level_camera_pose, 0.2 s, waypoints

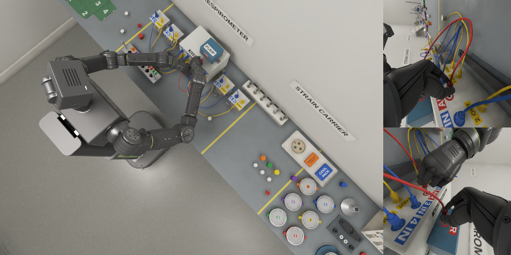R 50 1236 566, 52 66 54, -70 -3 71, 3, tips 12 29 104, 13 51 106, 6 38 53, -8 36 47, -18 35 43. L -20 1312 569, 49 69 53, -69 -7 72, 3, tips 14 -28 104, 13 -50 106, 6 -37 53, -9 -36 47, -18 -35 43. Base. Camera 1428, 0 99 14, 100 0 0
R512809391552566554430497571003t500500500i500500500m500500500r500500500l500500500 L495828392549569553431493572003t500500500i500500500m500500500r500500500l500500500 B500500500

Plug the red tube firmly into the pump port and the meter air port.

R513809392551566555429496571000t502509498i501491498r500500501 L496829393549569553432493573000t499493498i501507498
